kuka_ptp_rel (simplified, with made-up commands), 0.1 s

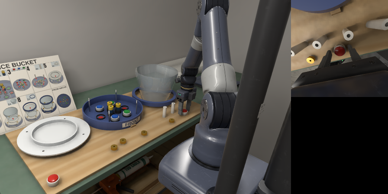R joints 40 45 97 0 38 -41, 378 -270 34, -1 1 -100, 1 -100 -1, 55. Torso joints 549. Base. Camera -206 607 583, 64 -64 -42, -69 -72 4

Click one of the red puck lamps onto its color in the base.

PTP_REL {A1 -0.03, A2 0.09, A3 0.03, A4 0.00, A5 -0.11, A6 0.03}
